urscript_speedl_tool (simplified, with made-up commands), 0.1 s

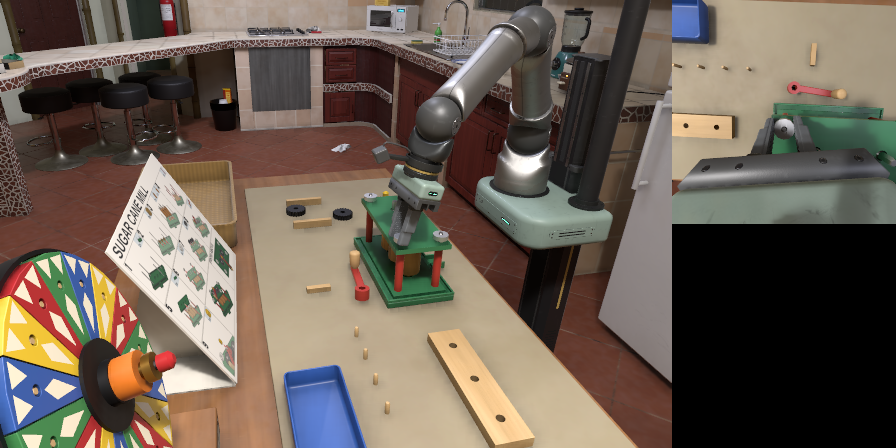R 123 432 824, -25 96 -9, -34 0 94, 27. Base. Camera 592, 0 45 90, 100 -1 0

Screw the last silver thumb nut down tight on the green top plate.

speedl(in_tool([0.000, 0.000, 0.000, 0.01, 0.00, -0.08]), a=5)
rq_move(163)
set_base([0.000, 0.000, 0.00])
